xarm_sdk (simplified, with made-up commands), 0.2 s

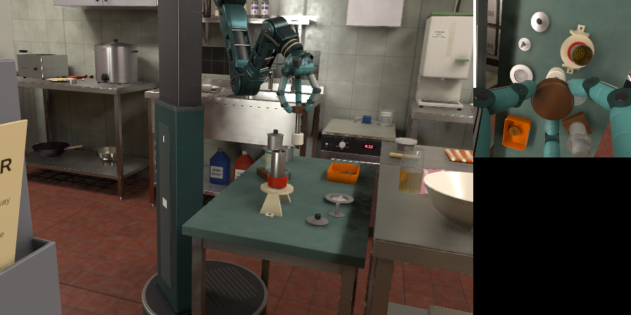R 70 -471 1096, 0 -18 -98, -40 90 -16, 42, tips 0 -28 152, 26 15 152, -27 15 152. Base. Camera -676 -1467 1278, 46 85 -26, 88 -47 3
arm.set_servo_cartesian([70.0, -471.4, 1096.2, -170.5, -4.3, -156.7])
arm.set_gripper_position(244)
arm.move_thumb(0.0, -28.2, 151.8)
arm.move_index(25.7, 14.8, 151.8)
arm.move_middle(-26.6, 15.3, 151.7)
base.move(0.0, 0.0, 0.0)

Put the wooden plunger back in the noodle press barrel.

arm.set_servo_cartesian([37.5, -473.9, 1127.0, -171.0, -4.0, -160.7])
arm.set_gripper_position(158)
arm.move_thumb(0.0, -9.5, 143.6)
arm.move_index(2.4, 1.2, 140.4)
arm.move_middle(-3.2, 1.7, 140.3)
base.move(0.4, 0.0, 0.0)
